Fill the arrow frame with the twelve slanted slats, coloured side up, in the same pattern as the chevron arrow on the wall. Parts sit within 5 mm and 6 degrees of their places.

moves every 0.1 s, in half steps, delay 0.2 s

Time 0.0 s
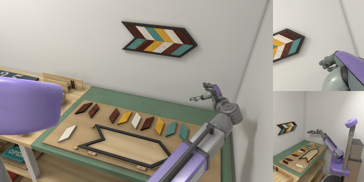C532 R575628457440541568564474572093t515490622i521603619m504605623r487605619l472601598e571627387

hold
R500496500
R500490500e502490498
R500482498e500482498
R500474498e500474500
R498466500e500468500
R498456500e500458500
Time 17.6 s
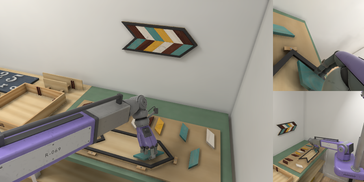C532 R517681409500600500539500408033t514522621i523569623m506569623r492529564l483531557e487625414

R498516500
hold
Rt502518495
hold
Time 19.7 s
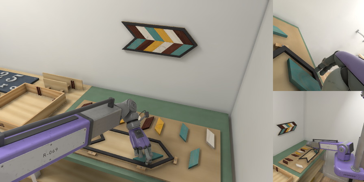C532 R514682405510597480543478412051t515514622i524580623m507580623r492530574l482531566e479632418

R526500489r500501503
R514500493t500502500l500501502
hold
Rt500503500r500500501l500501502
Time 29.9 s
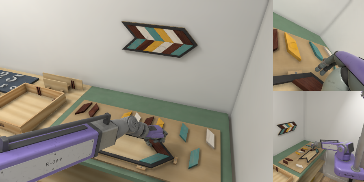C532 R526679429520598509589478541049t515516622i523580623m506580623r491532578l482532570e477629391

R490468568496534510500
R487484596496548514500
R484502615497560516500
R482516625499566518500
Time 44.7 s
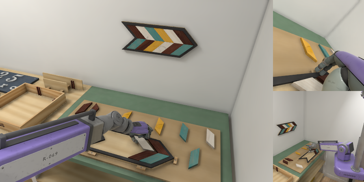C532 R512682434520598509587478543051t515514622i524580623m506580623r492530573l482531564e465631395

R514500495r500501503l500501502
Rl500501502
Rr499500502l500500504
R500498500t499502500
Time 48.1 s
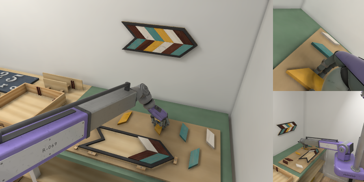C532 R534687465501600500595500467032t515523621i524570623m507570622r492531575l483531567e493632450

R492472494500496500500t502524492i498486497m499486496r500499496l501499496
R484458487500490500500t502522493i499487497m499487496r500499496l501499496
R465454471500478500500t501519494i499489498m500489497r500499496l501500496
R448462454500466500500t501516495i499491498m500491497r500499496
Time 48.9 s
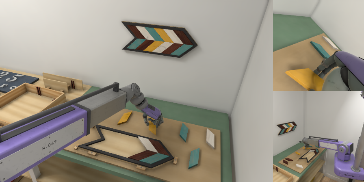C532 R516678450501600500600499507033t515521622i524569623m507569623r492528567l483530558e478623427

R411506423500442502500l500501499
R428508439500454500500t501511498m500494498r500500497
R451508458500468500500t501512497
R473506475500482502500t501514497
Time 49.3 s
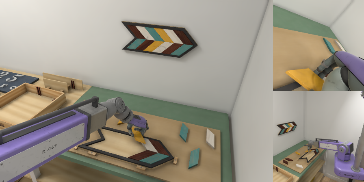C532 R501679437501600500591499541033t515521622i524569623m506569623r492528565l483531557e463623401

R488502488500492502500
hold
Rt501515497m500493498
hold
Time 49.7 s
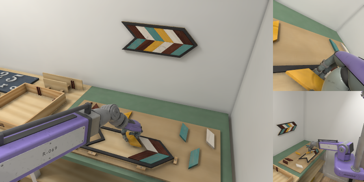C532 R497680434501600500587499549033t515522622i524569623m506569623r492528564l483531556e461623396

Rt501513497
R500504500
R500512502t501512497
R500518502
R500520500
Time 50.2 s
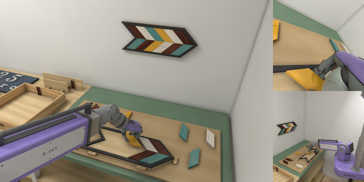C532 R497682434500600500587500549033t515521622i524569623m506569623r492528564l483531556e461624397

R500514498
R500506500
hold
hold
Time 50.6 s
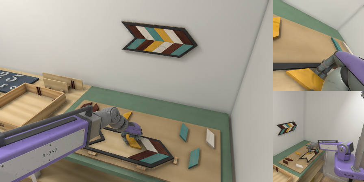C532 R497684434500600500587499549033t515521622i524569623m506569623r492528564l483531556e461627397

hold
Rt500506499i500497500m500497499r500500499
R500502500t499500500i500499500m500499500r500500501
Rt500499500i500501500m500501500r499500500
R498500502502500498500r500500499
R494496510504502490500t500499500i500501500m500501500r500500499
R487492520509504482500i500502500m500502500
R481490527513506476500t500495500i500505500m500505500r500500501l500500501
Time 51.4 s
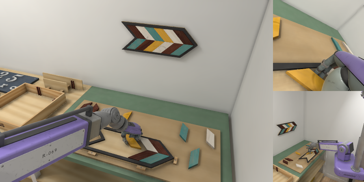C532 R497684434502600501587498549037t515519622i524571623m507571623r492528564l483531557e460627397

R481488527513508474500t501493500i500510500m500509500r499501505l500500502
R493490520511506482500t501495500l500500509
R512496506506502490500t500499500i500505500r499503507l500501510
R530500493t500502500i500501500r500502507l500500506
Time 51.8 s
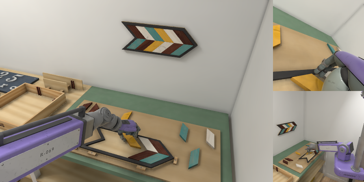C532 R494682440517598508588481544049t515514622i524578623m507578623r492529567l483531558e452630399

R540500487r500501506
R536498489r500500504l500501502
R528498491l500501505
hold
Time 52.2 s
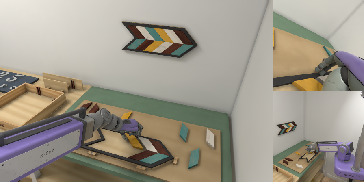C532 R501682439520598510587478543052t515514622i524580623m507580623r492531577l482531566e457631398

R506500498t500502500
hold
Rt500503500
Rt500504499
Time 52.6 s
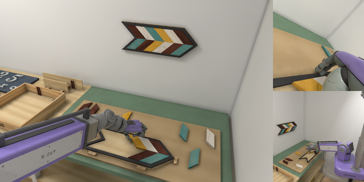C532 R503682438520598510587478543053t515513622i524580623m507580623r491531578l482532570e458631398

R498498498
R490496494t500505499
R486488494
R486476496500502500500t500502500
R476464501500506502500t500499501
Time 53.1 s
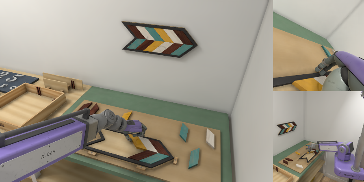C532 R501681437520598510587478543049t515517621i524580623m507580623r491531578l482532570e457630397

R458460506498510502500t500498501
R432468510498514504500t500498500
R403482515498520506500
R379492518498526510500
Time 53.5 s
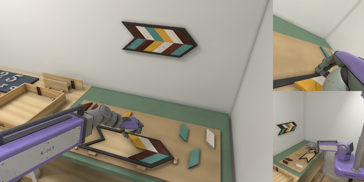C532 R495675438519598508590479539050t515516622i524580623m507580623r491531578l482532570e449624399

R365498519496530512500
R361498519496530512500
R359498521498530512500
R357500521498532512500
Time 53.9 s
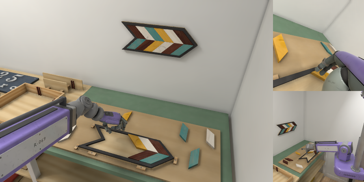C532 R467673442514599503597486520050t515515622i524580623m507580623r491531578l482532570e429621407

R359504519498532512500
R361512519498530514500
R365520519499530514500
R377530518500528512500
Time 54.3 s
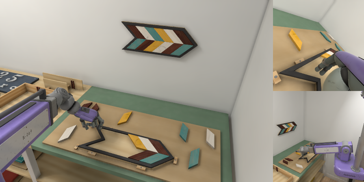C532 R442674445508600500600492501051t515515622i524580623m507580623r491531578l482532570e407621418

R395536514500524510500
R424534509500516508500
R452526506500510506500
R476516503500506504500
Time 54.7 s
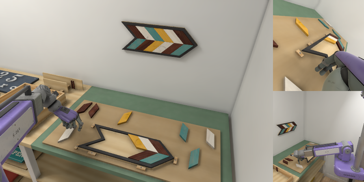C532 R417681449502600500598498482051t515515622i524580623m507580623r491531578l482532570e392625426

hold
hold
hold
hold
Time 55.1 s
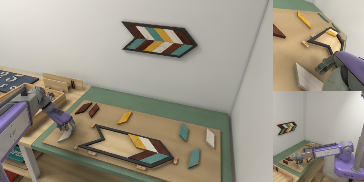C532 R414683449500600500598500479051t515515622i524580623m507580623r491531578l482532570e389626427

hold
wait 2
R504510500502498502500t500503500m500496499
R504522502502496502500t500506500i500497499m500492499
R504522500t500509500i500494500m500494500
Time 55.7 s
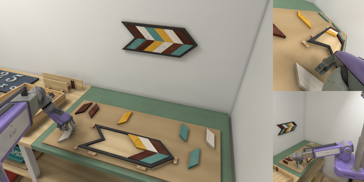C532 R414684449499600500598501480048t515516622i524580623m507578623r491531578l482532570e390627427

R502514500t500509500i500491500m500495500
R502508498t500506500i500495500m500496500
Rt500496500i500495500m500499500
Rt501510497i499492499m500494498r500500498l500500499
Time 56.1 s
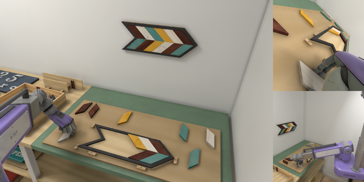C532 R414687450499600500598501481035t515523622i524573623m507573623r491531578l482532570e390630427

Rt503524492i499486498m499487496r500499496l501500497
R502496500t504533487i498485496m499484494l502499496
R502490498t503529489i498486497m499486495r500499496l502499496
R508474496500502500500t503528490i498485496r500499496l501499496
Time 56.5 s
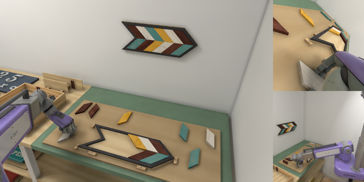C532 R414687450499600500598501481032t515524621i524571623m506571622r492530576l483531567e390630427

R518460491500506500500t502526491i499485497m500486496r500499496l501499496
R543456482500516500500t502524492i499486497m500487496r500499496l501499496
R565462472500526500500t502522493i499488498m500489497r500499496l501500497
R593478461500536500500t502519494i499489498m499490497r500499496l500500498
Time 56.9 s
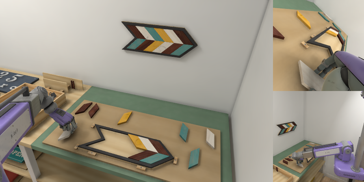C532 R420680447499600500597501474032t515524622i524571623m507571623r492529571l484530561e394624426

R614490454500542500500t502517495i499490498r500499496l500500498
R628498451500548498500t502516496i499491499m499491498r500499496l500501498
R632500447498552498500t502515496m500492498r500500496
R636500445498552498500i499492499l500501499
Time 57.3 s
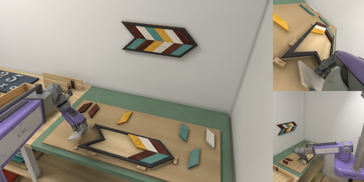C532 R439678440499600501587501450033t515523622i524571623m506571623r492528568l484530558e413622425

R636500445498552500500t501515496r500500497
R636500445500552500500t501513497i499493499m500493498r500500497
R632502447500552498500
R622506450498548498500t501512497i499494499m499494498r500501498
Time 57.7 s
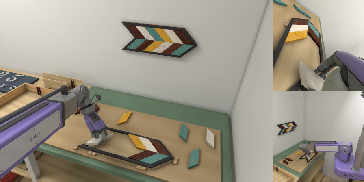C532 R466678429498600501563502423033t515523622i524571623m507571623r492528565l483531557e440622424

R608508458498542498500
R581510467498530498500
R557508476498522498500t501514497
R530506487t501515496i500492499m500493498
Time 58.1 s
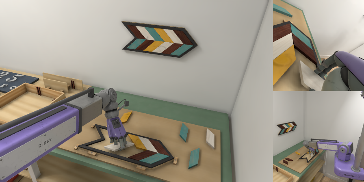C532 R489680419499600500537501407033t515523622i523571623m506571623r492529564l483531557e463624422

R514502495500506498500t501516496
hold
R500498500500500500500t501514497
hold
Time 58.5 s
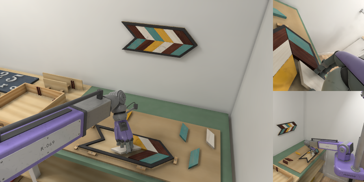C532 R492681418500600500533500405033t515523622i524571623m506571623r492529564l483531557e468625422

hold
Rt501513497i499494499m500494498
Rt501512497
hold
R498500498
Rt501513497
hold
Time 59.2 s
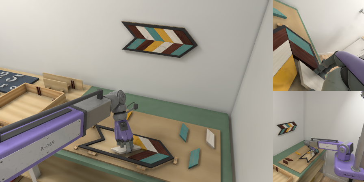C532 R492681418500600500533500406033t515523622i524571623m507571623r492529564l483531557e468625422

hold
R500504498
R500512498
R500516500
R500516500
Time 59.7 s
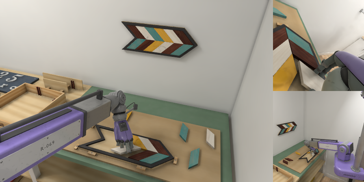C532 R492682418500600500533500406033t515523622i524571623m507571623r492529564l483531557e467626422

hold
hold
hold
R500500498t501510498i499495499m500495499
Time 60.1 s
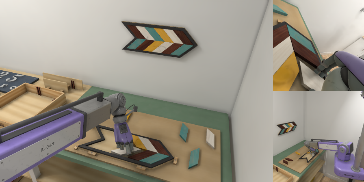C532 R492684418500600500533500406033t515523622i524571623m507571623r492529564l483531557e467628422

R500502500t500504500i500498500m500498500r500500499
Rt500499500i500501500m500501500r500500501
R498498498498500498500r499500500
R488496494490494496500t500499500i500501500m500501500r500500499
R476492491480488493500t500499500i500501500m500501500r500500499
R466488489474484489500t500497500i500503500m500503500
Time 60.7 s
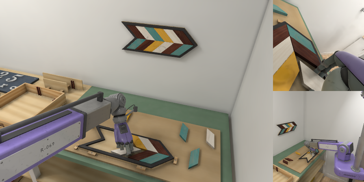C532 R492684418500600499533499406037t515521622i524572623m507572623r492529565l483531557e466628422

R468488487474484487500t500494500i500507500m500506500r500500503l500500503
R484492487480490491500t500494500i500507500m500507500r499501506l500500505
R504496486488494496500l499501510
R527498485496498498500t500499500l500500506
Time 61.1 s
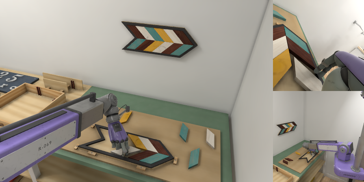C532 R486682415509598482543480412048t515516622i524578623m507578623r492529568l483531559e456632425

R539498483r500501503
R537498485r500501503l500501502
R526498489r500501503l500501502
R514500493r500501503l500501502
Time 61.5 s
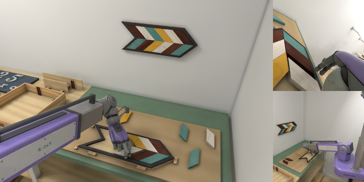C532 R492682412510598480543478413051t515514622i524580623m507580623r492530573l482531565e461632423

Rr500501503l500501502
Rl500501504
hold
Rt501502499
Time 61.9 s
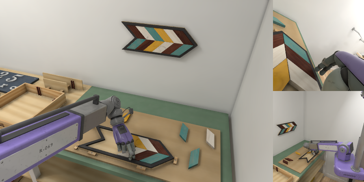C532 R494682411510598480543478413052t514513622i524580623m507580623r492532578l482533570e463632422

R498498502t501503499
R496496510
R494488514
R496476514500498500500
R497464522502494502500t500500501
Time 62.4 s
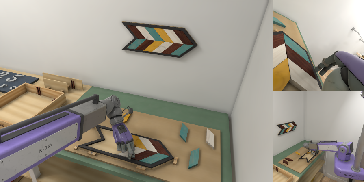C532 R493680413510597480543478413050t515516621i524580623m507580623r492532578l482533570e462631424

R497460540504486502500t500499501
R494468566506478504500
R491482594508468504500
R490492620510462506500
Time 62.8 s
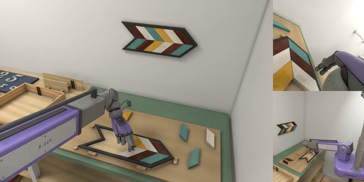C532 R492674424510598484553481418051t515515622i524580623m507580623r492532578l482533570e460625429

R489498632510456508500
R489500638510454508500
R489504642510452510500
R489514638510454510500
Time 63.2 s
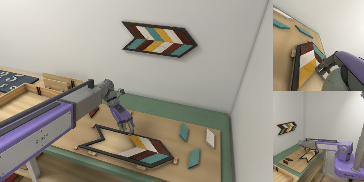C532 R490673451508599492576489436051t515515622i524580623m507580623r492532578l482533570e454622444

R491526632510456510500
R492534616508462510500
R493536590506470508500
R496530560506480506500
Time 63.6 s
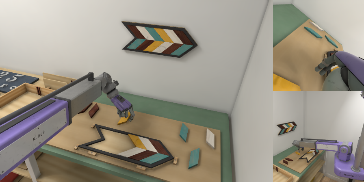C532 R488678474503600498590496458051t515515622i524580623m507580623r492532578l482533570e452624460

R499520532504488502500
R499508514504494502500
R500502504
hold
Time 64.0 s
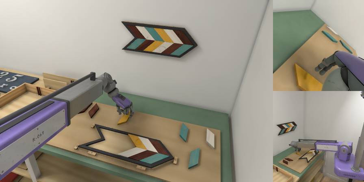C532 R487683483500600500594500467051t515515622i524580623m507580623r492532578l482533570e452628465

hold
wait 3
R500496496
hold
hold
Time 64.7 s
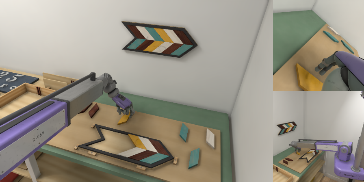C532 R487683483500600500594500467051t515515622i524580623m507580623r492532578l482533570e453628464

hold
R500512500498500500500t500501500i500502500m499498500
R500524500t500505500i500499500m499494500
R500524500t500508500i500495500m500491500
R500514498t500510500i500492500m500495500
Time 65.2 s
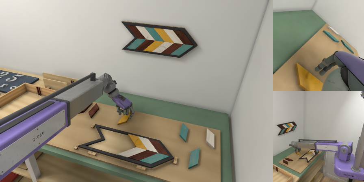C532 R487685483500600500594500467049t515516622i524581623m506578623r492532578l482533570e453630465

R500506498i500493500m500494500
Rt500497500i500493500m500499500
R500500498t500505498i499493499m500495499
Rt502519494i498489498m500489497r500499496l501499498
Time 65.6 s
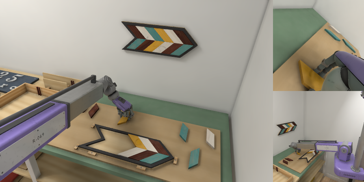C532 R487687483500600500594500467036t515521623i524572623m506572623r492532578l482533570e453631465

R500496498t503529490i498487497m499486495l501499496
R500490498t503525492i499489498m499489496r500499496l502499496
R500472490500502498500t502523493i499488498m499488496r500499496l502500496
R499458480500506498500t502521493m500489496r500499496l501500496
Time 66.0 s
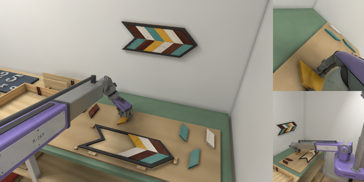C532 R487687483500600500594500467032t515523622i523570623m506570623r492531574l483532566e453631465

R494454456500516500500t501519494i499489498m500490497r500499496l501499496
R491462430500528500500t501517495i499491498m500491497r500499496l501499496
R488476399500540500500t501515496i499492499m500492498r500499496l501500496
R486490377500548500500t501514496i499493499m500493498r500499496l500500497
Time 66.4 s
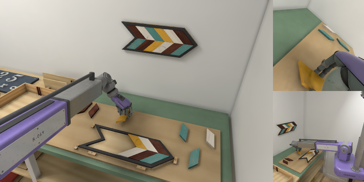C532 R486678473501600500589499454033t515523622i524570623m506570623r492529570l484531560e452624460

R483498363500554500500r500499496l500500498
R481500357500556500500t501513497r500500496l500500498
R483502359498556500500i500493499m500493498
R485504367498552502500r500500497
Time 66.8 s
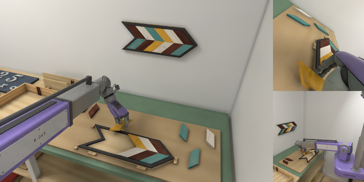C532 R482678446501600501567500426033t515523622i523571623m506571623r492529565l483531557e452623443

R486506389498544502500t501513497
R489508414498536502500i499494499
R492508442498524500500
R497504468498514500500
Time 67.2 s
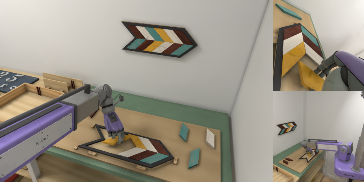C532 R480679427500600501545500411033t515522622i524570623m507571623r492528564l483531556e454624427

R499502486
hold
hold
R500498500
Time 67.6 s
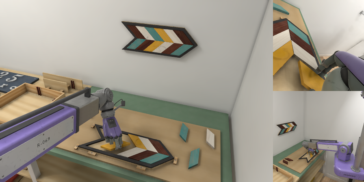C532 R479680423500600500540500408033t515522622i524570623m507571623r492528564l483531556e455624424

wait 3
R500500500
hold
hold
R498498500
hold
hold
